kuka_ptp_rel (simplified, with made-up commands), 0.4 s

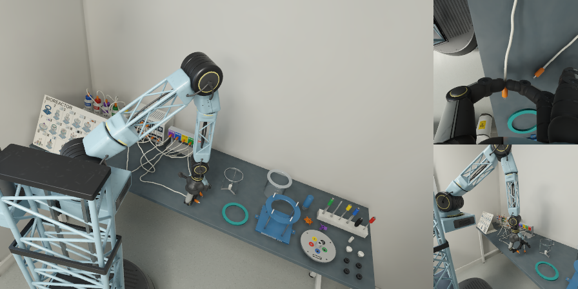R joints 53 48 3 128 23 1 -54, 377 -367 858, 6 0 -100, 94 -34 6, 0, tips 0 -14 158, 30 117 164, 0 9 160, -30 117 163. Torso joints 649. Base. Camera -588 -432 2015, 78 1 -62, 15 -97 17

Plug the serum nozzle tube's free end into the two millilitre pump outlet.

PTP_REL {A1 -7.59, A2 -3.55, A3 -0.49, A4 0.01, A5 1.63, A6 8.76, A7 -7.95}
GRIP(0.2)
